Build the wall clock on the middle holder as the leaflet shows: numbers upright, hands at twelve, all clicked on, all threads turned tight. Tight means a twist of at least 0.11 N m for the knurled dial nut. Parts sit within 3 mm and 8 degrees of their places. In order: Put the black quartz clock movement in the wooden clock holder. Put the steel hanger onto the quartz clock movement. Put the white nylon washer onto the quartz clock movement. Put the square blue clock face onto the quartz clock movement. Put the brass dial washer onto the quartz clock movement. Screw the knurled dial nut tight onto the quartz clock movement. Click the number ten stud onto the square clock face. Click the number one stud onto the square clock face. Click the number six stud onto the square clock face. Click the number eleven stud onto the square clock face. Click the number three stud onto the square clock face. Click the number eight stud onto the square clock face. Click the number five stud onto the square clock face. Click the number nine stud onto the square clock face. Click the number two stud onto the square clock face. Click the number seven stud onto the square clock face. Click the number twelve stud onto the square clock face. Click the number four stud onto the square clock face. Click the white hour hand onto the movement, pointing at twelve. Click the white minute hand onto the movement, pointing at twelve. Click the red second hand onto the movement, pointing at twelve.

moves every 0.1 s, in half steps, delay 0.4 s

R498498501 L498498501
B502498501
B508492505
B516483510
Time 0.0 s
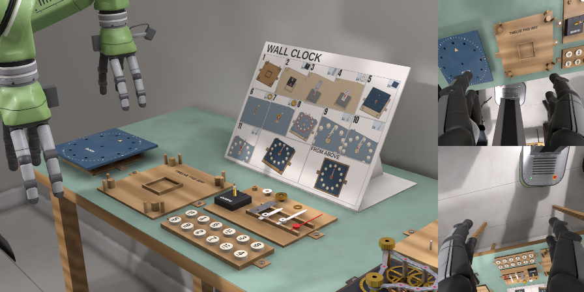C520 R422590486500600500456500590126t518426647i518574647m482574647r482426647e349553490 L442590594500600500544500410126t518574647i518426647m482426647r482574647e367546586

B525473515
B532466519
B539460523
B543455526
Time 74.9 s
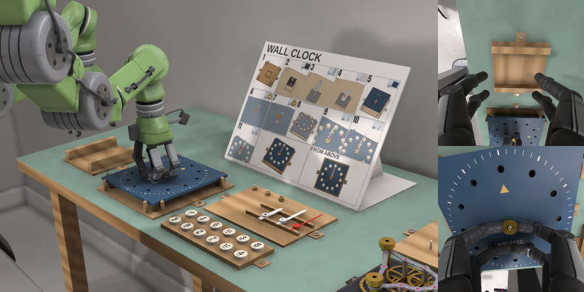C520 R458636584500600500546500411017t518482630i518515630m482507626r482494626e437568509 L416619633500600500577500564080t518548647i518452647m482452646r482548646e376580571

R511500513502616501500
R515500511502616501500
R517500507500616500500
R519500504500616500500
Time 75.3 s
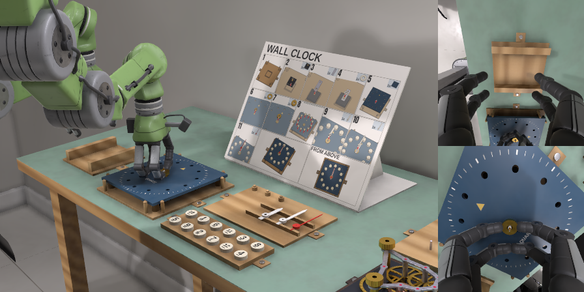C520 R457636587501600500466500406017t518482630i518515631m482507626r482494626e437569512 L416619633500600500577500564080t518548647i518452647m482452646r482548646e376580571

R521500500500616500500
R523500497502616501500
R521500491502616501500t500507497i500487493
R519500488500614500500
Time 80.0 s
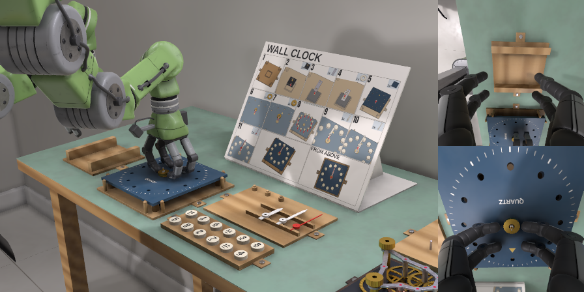C520 R465636589500600500429500570031t518476631i518524630m482524630r482476630e441570516 L416619633500600500577500564080t518548647i518452647m482452646r482548646e376580571

R482498495500388500500
R483500490500388500500
R485500489500390500500
R489498487500390500500
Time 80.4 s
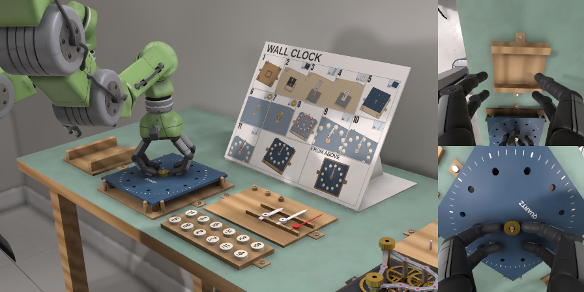C520 R462636590500600500400500499031t518476631i518524630m482524630r482476630e440569516 L416619633500600500577500564080t518548647i518452647m482452646r482548646e376580571

R489498482500388500500
R492498482502388501500
R495498481502388501500
R500500479500388500500
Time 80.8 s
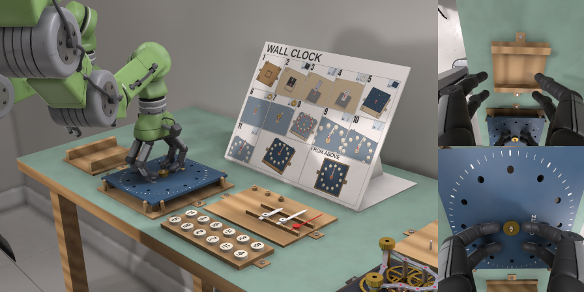C520 R459636589500600500431500428031t518476631i518524630m482524630r482476630e438569515 L416619633500600500577500564080t518548647i518452647m482452646r482548646e376580571

R504500481500390500500
R505498482500388500500
R509498484500388500500
R512500484500388500500
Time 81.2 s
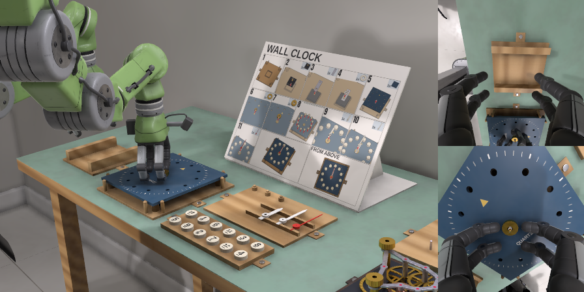C520 R457636586500600500503500400031t518476631i518524630m482524630r482476630e437569511 L416619633500600500577500564080t518548647i518452647m482452646r482548646e376580571

R514500487500388500500e505488496
R517498491500388500500e504484500 Le500498500
R516498496500388500500
R514500496500412500500
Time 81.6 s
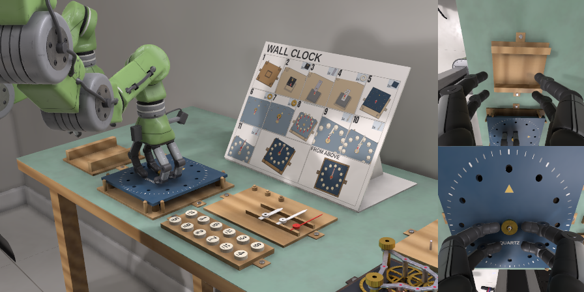C520 R459636583500600500573500432031t518476631i518524630m482524630r482476630e437569509 L416619633500600500577500564080t518548647i518452647m482452646r482548646e376580571

R505498499500454500500
R501498498
hold
hold
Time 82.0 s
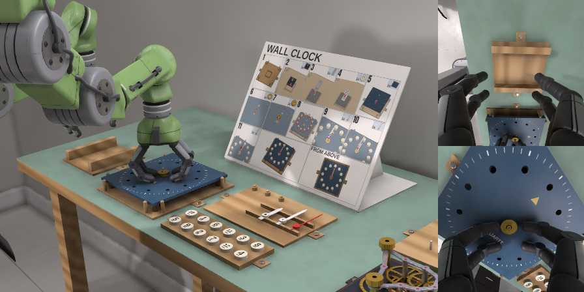C520 R462636581500600500600500503031t518476631i518524630m482524630r482476630e438566508 L416619633500600500577500564080t518548647i518452647m482452646r482548646e376579571

Rt500506500i500495500m500495500r500505500
Ri500490500m500490500r500510500
Ri500495500m500495500r500505500
Rt500498500i500495500m500495500r500505500
Rt500502498i500494497m500494497r500506497
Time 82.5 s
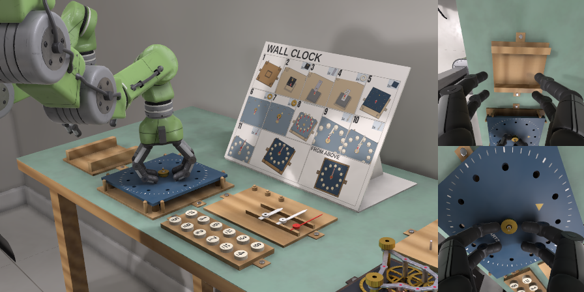C520 R463636581500600500599500514031t518476631i518524630m482524630r482476630e438566509 L416619633500600500577500564080t518548647i518452647m482452646r482548646e376579571

Rt500513492i500478487m500479487r500521487
Rt500523484i500468474m500469475r500531475
Rt500525482i500467471m500472475r500528475
Rt500526483i500466473m500475482r500525482
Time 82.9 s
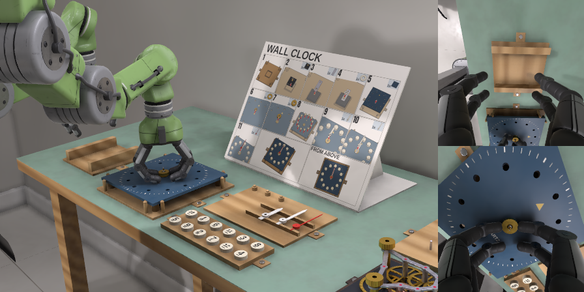C520 R463636581500600500599500514021t518480631i518517631m482517630r482483630e438566509 L416619633500600500577500564080t518548647i518452647m482452646r482548646e376579571

Rt499523486i500469478m500478486r500522486
R497498498501524498500t499519489i500473483m500483490r500518490
R489498499501566498500t499516491i500477487m500487492r500514492
R484500500500598500500t499512492i500481490m500492495r500509494
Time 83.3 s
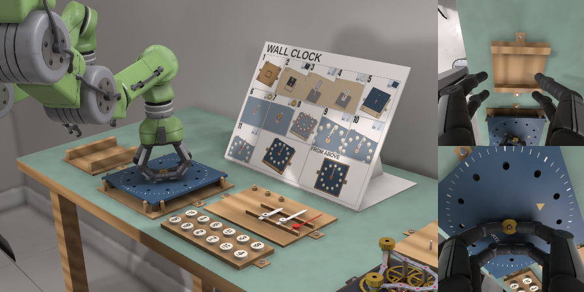C520 R463637581500600499599500514015t519483629i518514628m482506624r482494624e438566509 L416619633500600500577500564080t518548647i518452647m482452646r482548646e376579571

R485500503500610500500t500508496i500487494m500497499r500503498
R485500505500612500500t500506497i500490496m500501500r500500499
R488498509500612500500t500505498i500493497m500502501r500498501
R489500512500612500500t500504498i500494498m500503502r500497501
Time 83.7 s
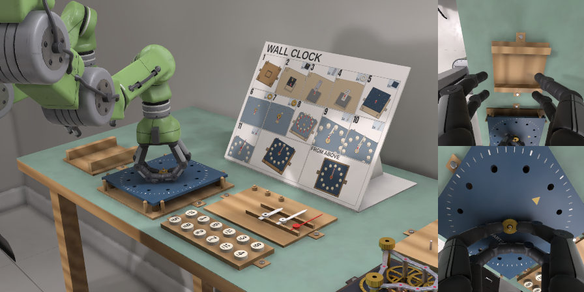C520 R461636581500600500599500485016t518483631i518515630m482505627r482494627e438566508 L416619633500600500577500564080t518548647i518452647m482452646r482548646e376579571

R492500514500612500500i500495498m500503502r500497502
R497500514500612500500t500503499m500503502r500497502
R501500514500614500500i500496499m500503501r500497501
R504500514500612500500r500498501
